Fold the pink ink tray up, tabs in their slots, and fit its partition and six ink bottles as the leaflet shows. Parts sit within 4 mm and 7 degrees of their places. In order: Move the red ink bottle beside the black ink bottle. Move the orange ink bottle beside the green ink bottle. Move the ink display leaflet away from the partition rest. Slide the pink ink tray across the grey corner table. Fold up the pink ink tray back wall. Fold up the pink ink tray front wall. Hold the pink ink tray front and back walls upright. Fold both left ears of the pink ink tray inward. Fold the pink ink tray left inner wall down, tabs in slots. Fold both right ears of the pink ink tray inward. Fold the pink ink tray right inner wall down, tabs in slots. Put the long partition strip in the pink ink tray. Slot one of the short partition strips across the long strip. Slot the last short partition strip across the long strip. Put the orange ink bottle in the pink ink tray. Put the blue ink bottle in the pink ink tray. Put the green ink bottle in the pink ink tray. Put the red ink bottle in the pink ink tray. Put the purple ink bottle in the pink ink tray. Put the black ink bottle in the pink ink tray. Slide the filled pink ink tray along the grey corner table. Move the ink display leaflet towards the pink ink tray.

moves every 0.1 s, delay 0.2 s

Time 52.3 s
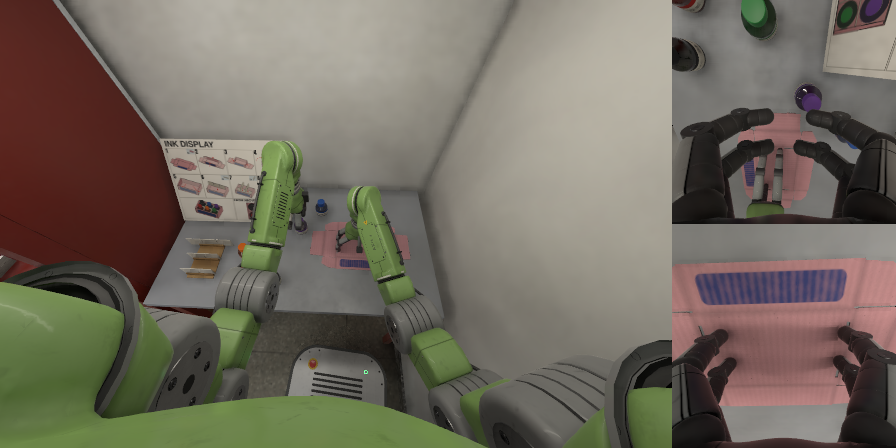C555 R519677346500600502400500505117t519433646i518566646m482566646r482434646e542627272 L470651357500600500503500600028t518527631i518483631m482483631r482518631e460611284

R493509488t500507502r500504501 Lt500493500
R498509493m500497501 Lt500494500
Rt500507502 Lt500499499i500502499m500502499r500498499
Lt500497498i500506497m500506497r500494497
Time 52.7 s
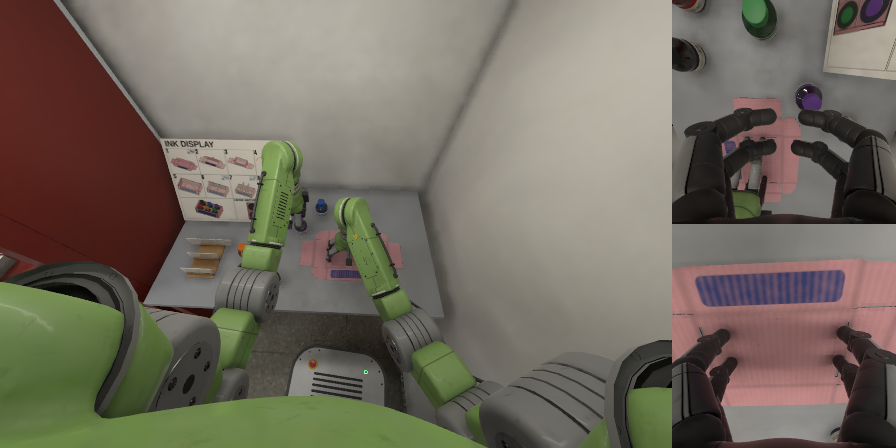C555 R512677338500600502400500504114t518434646i518565647m482566647r482435647e541629267 L470651357500600500503500600019t518520631i518485631m482485631r482515631e460611284

Lt500499499i500501499m500501499r500498499
Lt500498501i500498501m500498501r500501501
Lt500499501
Rt501508501i500500501m500497501 Li500498501m500498501
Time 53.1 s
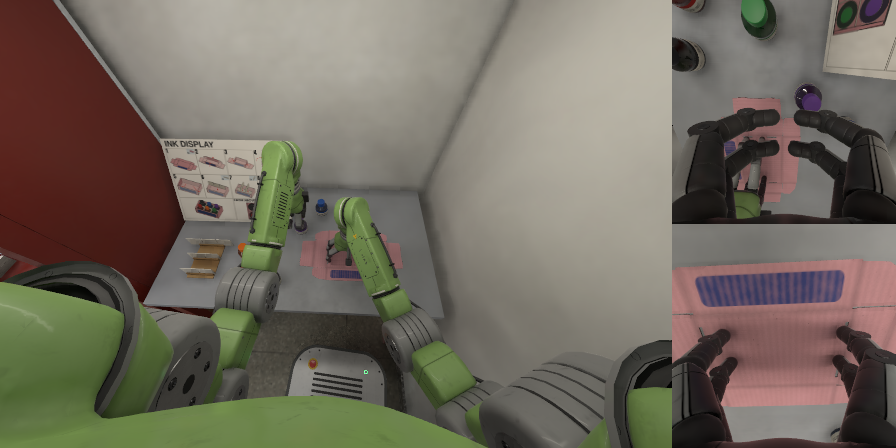C555 R512677338500600502400500504114t518434647i518565647m482566647r482435647e541629267 L470651357500600500503500600012t518516630i518488629m482488629r482512629e460611284

hold
L500498500
Rm500496501
hold
Ri500499499
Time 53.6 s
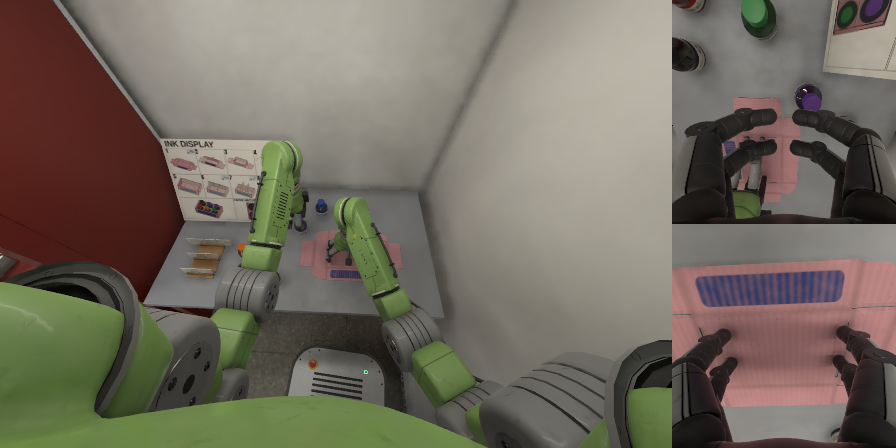C555 R512677338500600502400500504113t519435647i518565647m482566646r482435647e541629267 L470651357500600500504500600014t518515631i518485631m482485631r482514631e460611284

hold
R499507495i500500499 L502501501
R499497495e500503499 L517513511498500500500e507499514
R499486495m500495501 L535526521496500500500
R500475499t500501501m500497501r500501500 L551532522495500500500
